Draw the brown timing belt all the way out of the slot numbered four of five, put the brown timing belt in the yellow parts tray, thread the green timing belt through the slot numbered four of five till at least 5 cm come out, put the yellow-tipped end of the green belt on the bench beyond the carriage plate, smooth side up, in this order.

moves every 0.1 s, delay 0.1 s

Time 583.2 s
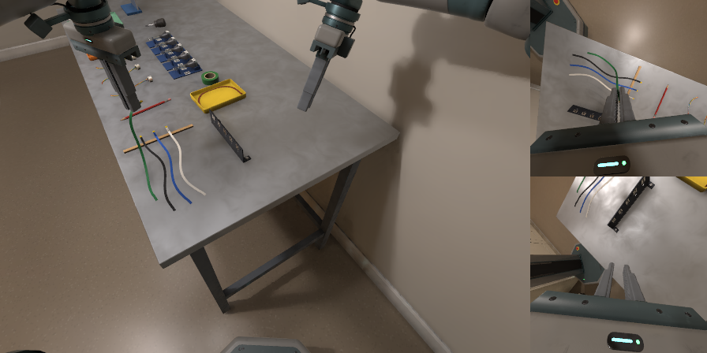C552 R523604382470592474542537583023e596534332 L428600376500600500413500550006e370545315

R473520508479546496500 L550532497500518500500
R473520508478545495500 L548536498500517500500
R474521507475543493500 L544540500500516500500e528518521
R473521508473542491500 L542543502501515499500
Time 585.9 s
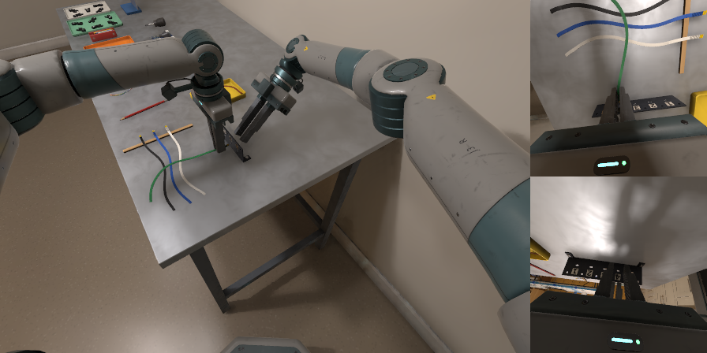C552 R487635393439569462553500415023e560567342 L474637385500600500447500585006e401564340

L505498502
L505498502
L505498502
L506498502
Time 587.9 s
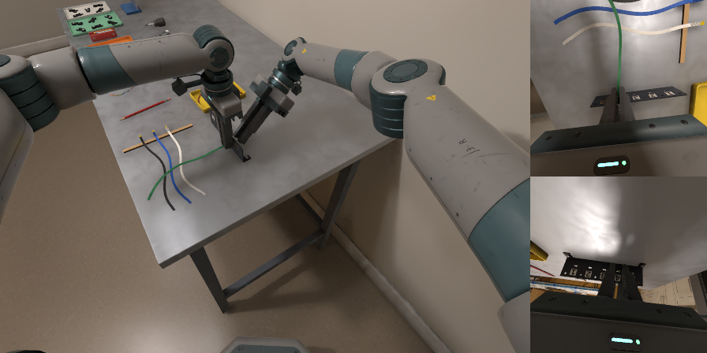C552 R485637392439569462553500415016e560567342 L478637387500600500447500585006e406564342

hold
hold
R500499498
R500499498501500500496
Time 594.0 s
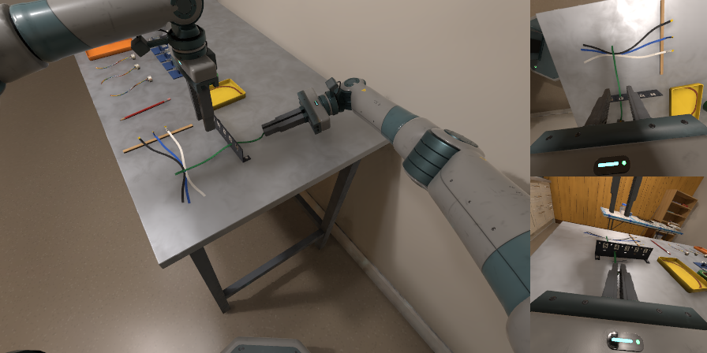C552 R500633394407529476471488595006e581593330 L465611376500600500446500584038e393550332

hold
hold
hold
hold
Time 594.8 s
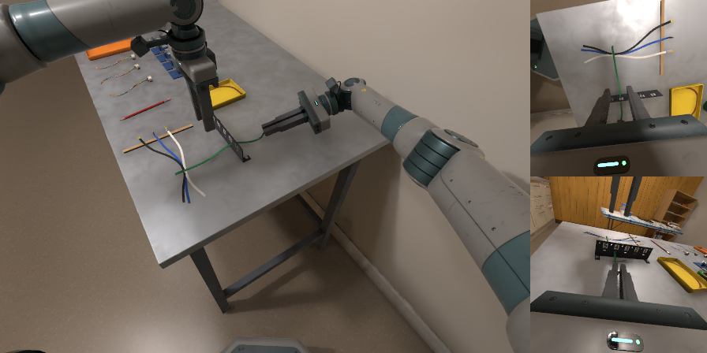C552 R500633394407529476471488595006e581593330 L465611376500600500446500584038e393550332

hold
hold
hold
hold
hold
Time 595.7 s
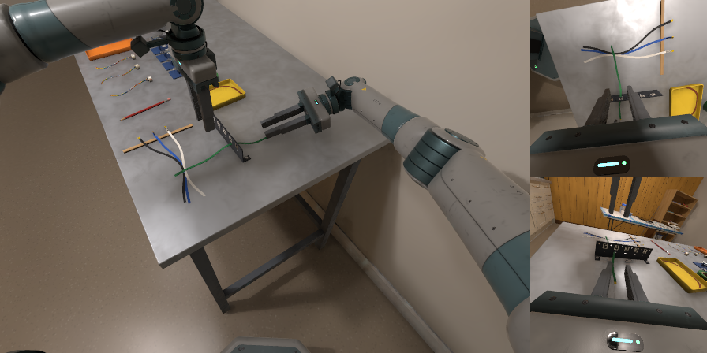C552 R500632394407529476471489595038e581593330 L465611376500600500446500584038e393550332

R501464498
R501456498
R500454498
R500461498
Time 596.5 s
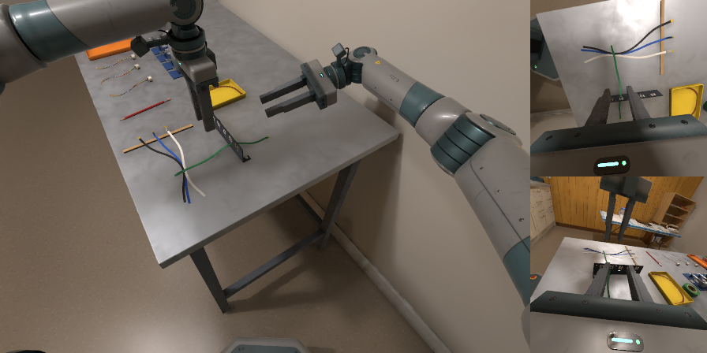C552 R500612394408530476471489595041e591585330 L465611376500600500446500584038e393550332

hold
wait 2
L499501496500496500500
L497503493500492500500
L494508487500483500500
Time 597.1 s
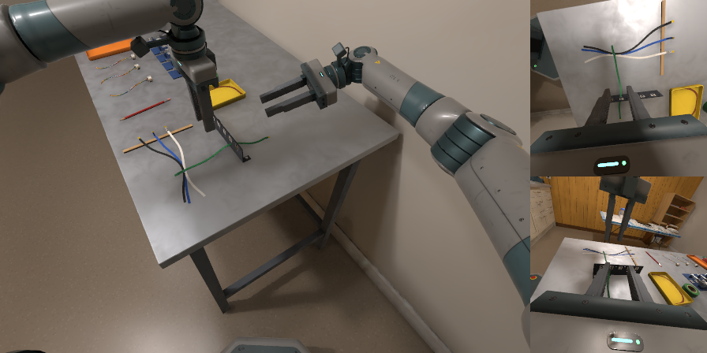C552 R500611394408529476471489595041e591585330 L465611375500600500442500582038e392550331

L491511482500476500496e487505493
L489515477500469500500e483507491
L487517474500465500500e481508489
L487519472500463500496
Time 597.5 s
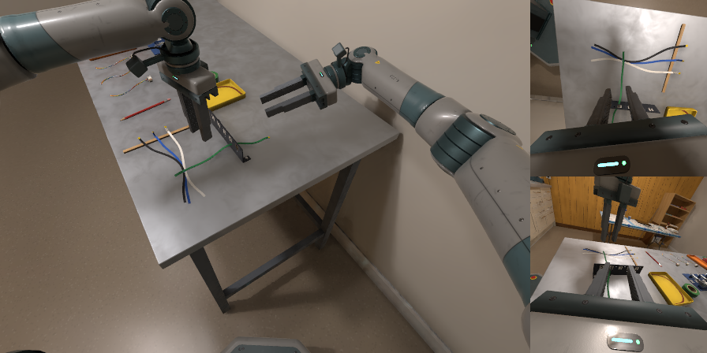C552 R500612394408529476471489595041e591585330 L462615370500600500422500563034e388551329

L487519472500463500500
L487518472500463500496
L487518472500462500500
L487518472500462500496
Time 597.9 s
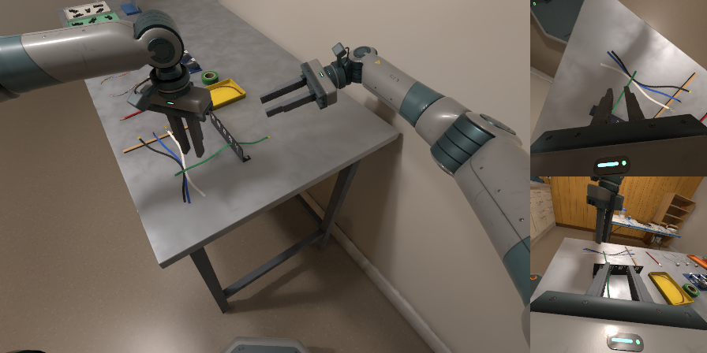C552 R500611394408529476471489595041e591585330 L457622361500600501403500523026e381555325

L487518473500463500500
L488521475499468500497
L490523477499474500500e487512489
L492525482500483500500
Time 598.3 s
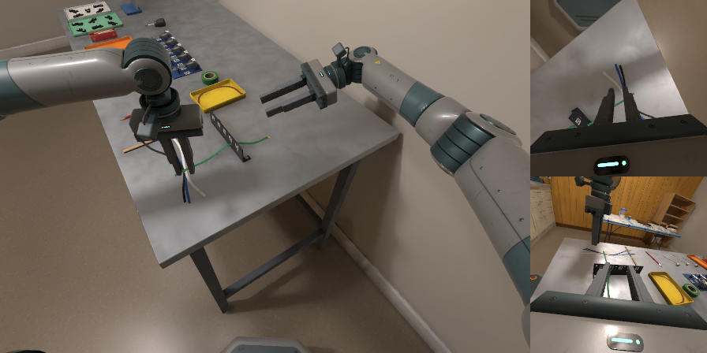C552 R500611394408529476471489595041e591585330 L452630351500600500402500478019e374560319

L494525486500490500500
L496521491500495500500
L498515494
L499508497
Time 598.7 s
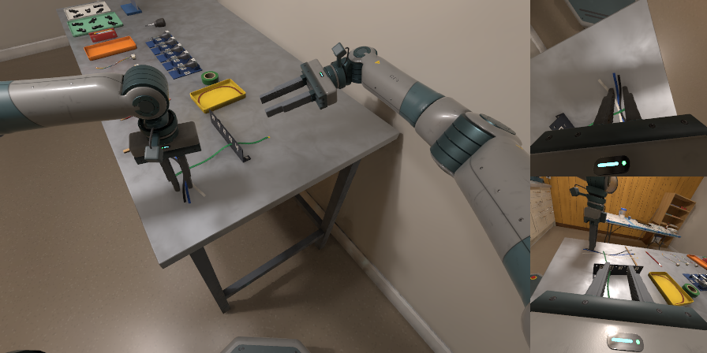C552 R500612394408529476471489595041e591585330 L451637348500600500405500470019e372564317

hold
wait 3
L501500499
L501501499
L501502498
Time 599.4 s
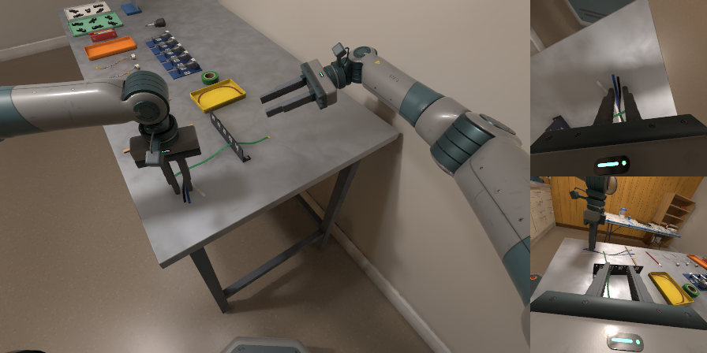C552 R500612394408529476471489595041e591585330 L450639347500600500405500469019e372565317

L501502498
L501503499
L501503499
L500503499
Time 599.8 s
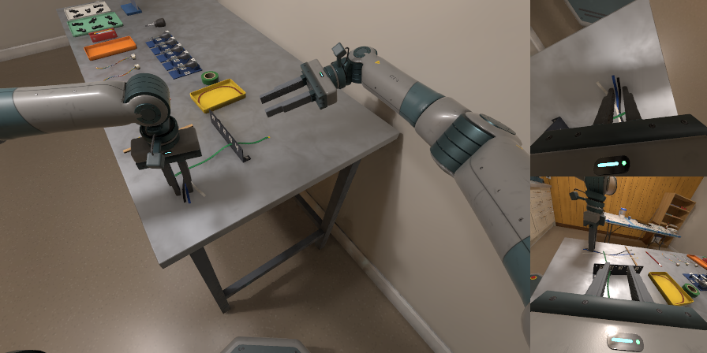C552 R500612394408529476471489595041e591585330 L451640347500600500405500469019e372566317

L500503499
L500503499
L500499499
hold
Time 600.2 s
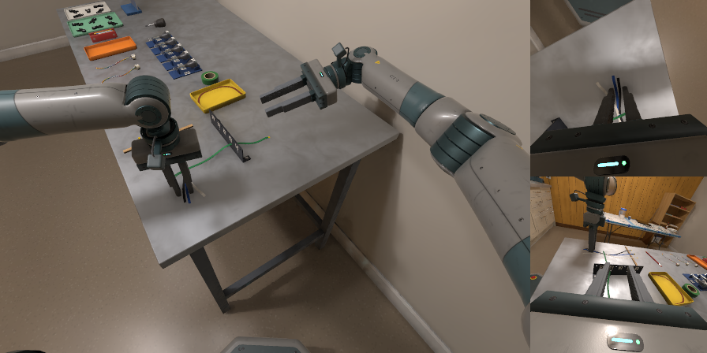C552 R500611394408529476471489595041e591585330 L451641347500600500405500469019e372566317

hold
L500499499500500500500
hold
hold
L500499502500500500496
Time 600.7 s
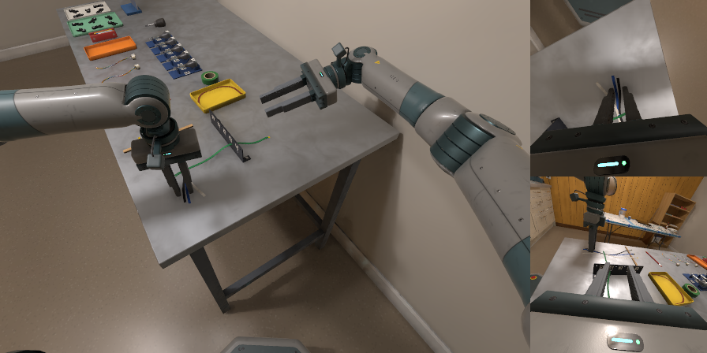C552 R500612394408529476471489595041e591585330 L451641347500600500405500469019e372566316

L500499504
L500500504500500500496
hold
L500500500500500500497
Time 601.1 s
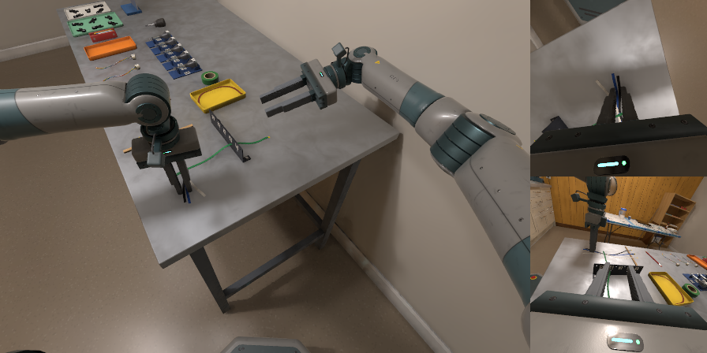C552 R500612394408529476471489595041e591585330 L450641348500600500405500469012e372566317

hold
L500500500500500500497
hold
L501500499500500500497
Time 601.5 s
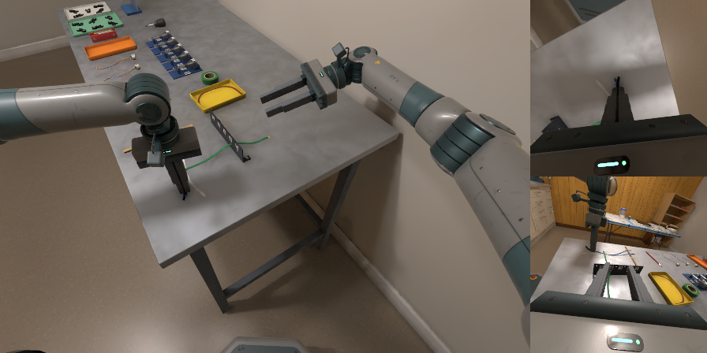C552 R500612394408529476471489595041e591585330 L450641349500600500405500469003e372566317

hold
hold
hold
hold
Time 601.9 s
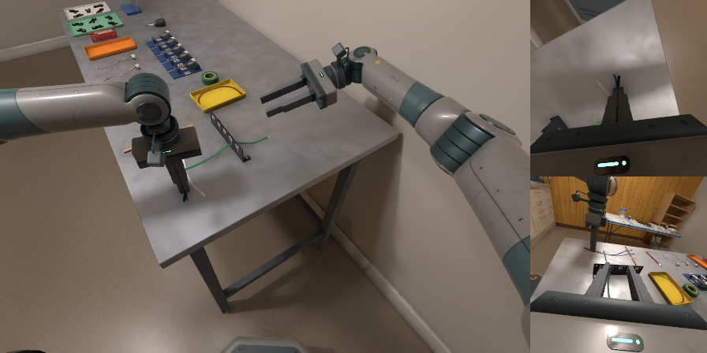C552 R500612394408529476471489595041e591585330 L450641349500600500405500469001e372566317

L500498499
L499495498
L497493496500499500500
L494491494500497500500
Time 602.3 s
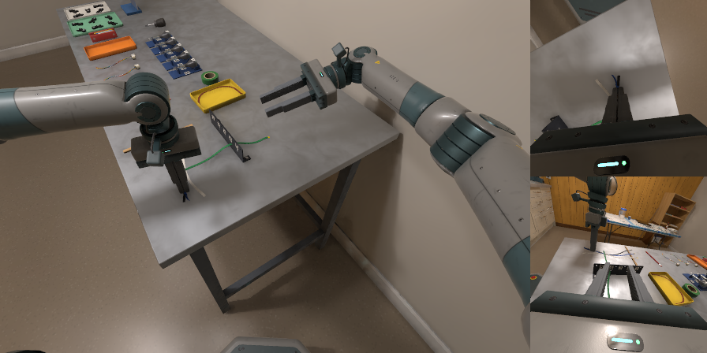C552 R500612394408529476471489595041e591585330 L450640348500600500405500469001e371566316

L489493490501494500500
L485496488501492500500
L485501488500491500500
L487504490500490500500
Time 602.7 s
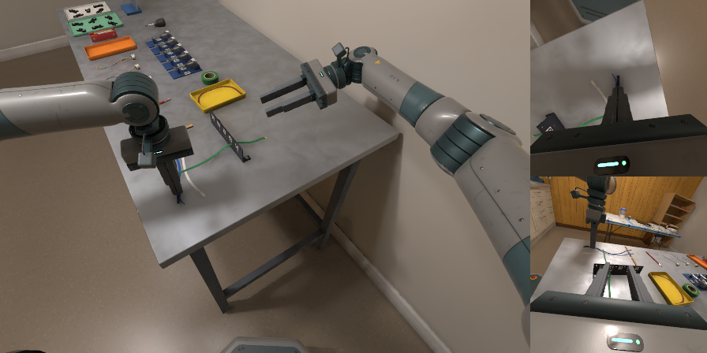C552 R500611394408529476471489595041e591585330 L445639345500600501408500461001e367565312

L492505494500489500500
L495505496500486500500
L500503498500483500500
L502501499500480500500
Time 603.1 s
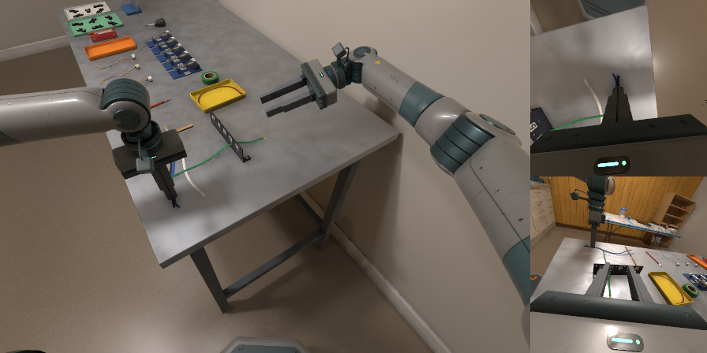C552 R500612394408529476471489595041e591585330 L443640344500600501414501450001e365566310

L504499500500479500500
L504499500500479500500
L504499500500481500500
L503499499500485500500e504498504
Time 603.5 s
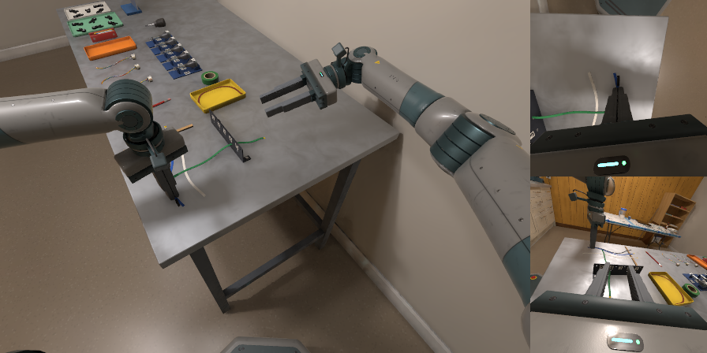C552 R500612394408529476471489595041e591585330 L444641344500600500429501430001e366567311

L502499499500491500500
hold
hold
hold
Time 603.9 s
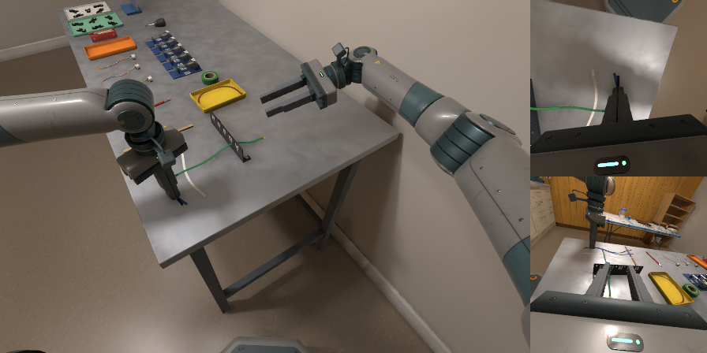C552 R500612394408529476471489595041e591585330 L445641344500600500436500423001e366567311

hold
L501499499500500500519
hold
hold
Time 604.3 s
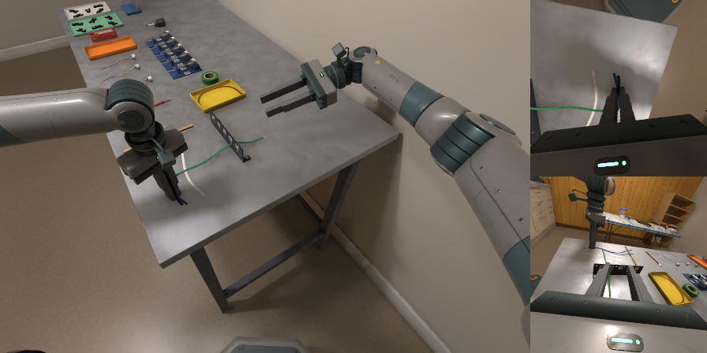C552 R500612394408529476471489595041e591585330 L445641344500600500436500423019e366567311

hold
hold
L500496499
L500493499500500500510
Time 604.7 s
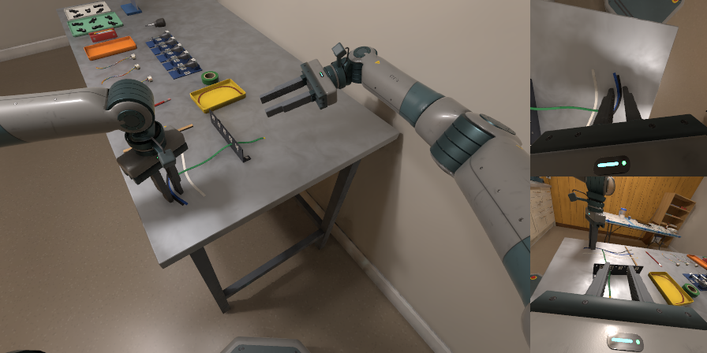C552 R500612394408529476471489595041e591585330 L445641344500600500437500423020e366567311

L500485499
L501476499500500500508
L501466499
L501458499
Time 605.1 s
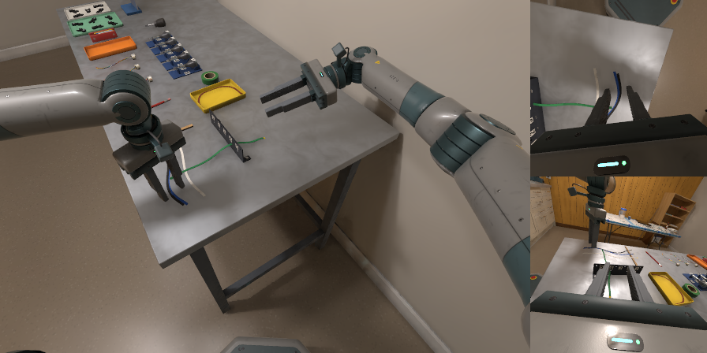C552 R500612394408529476471489595041e591585330 L445635344501600500437501423038e366565311

L500455499
L500456500
L500465499
L501474499
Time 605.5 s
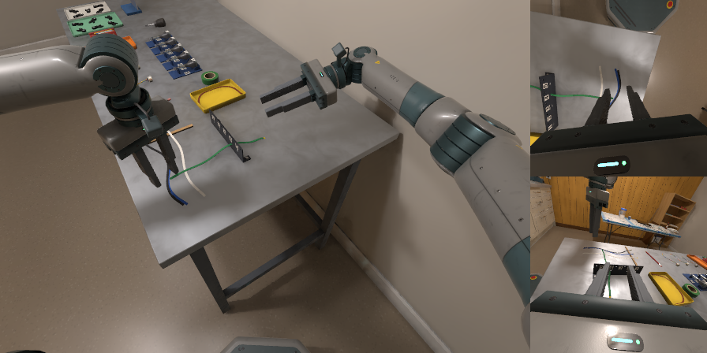C552 R500612394408529476471489595041e591585330 L445621344501600501437501423038e366558312

L501485499
L501492499
hold
hold
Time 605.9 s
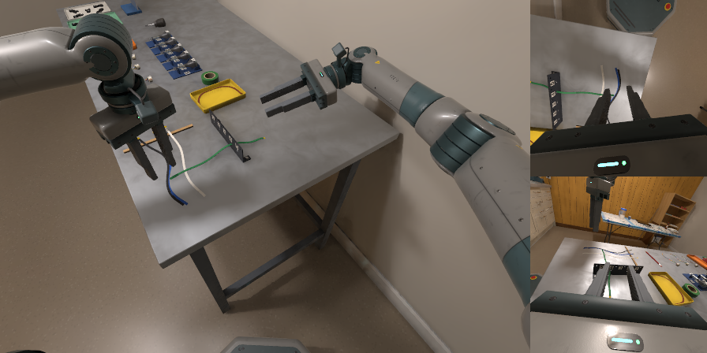C552 R500612394408529476471489595041e591585330 L445616344501600500436500423038e366555312

hold
hold
hold
hold
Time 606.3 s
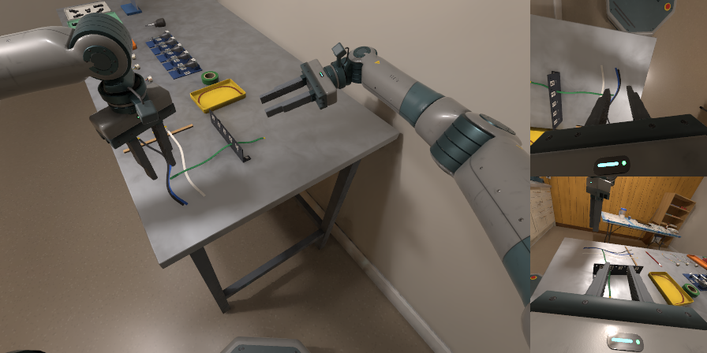C552 R500612394408529476471489595041e591585330 L445616344501600500436500423038e366555312

hold
hold
hold
hold
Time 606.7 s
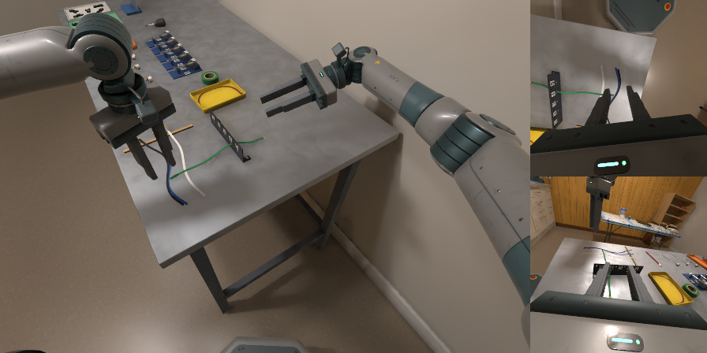C552 R500612394408529476471489595041e591585330 L445616344501600500436500423038e366555312

done
